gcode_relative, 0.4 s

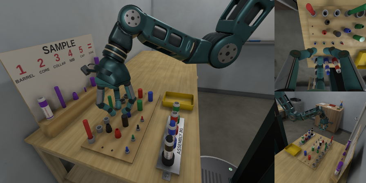R 477 244 160, 0 0 -100, -49 -87 0, 21, tips 0 -20 152, 16 9 151, -16 9 152. Base. Camera 289 520 406, 35 -79 -50, -93 -36 -6

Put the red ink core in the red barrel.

G91 G1 X84.3 Y23.1 Z-11.7 A-0.1 B0.2 C-4.0 S23.6
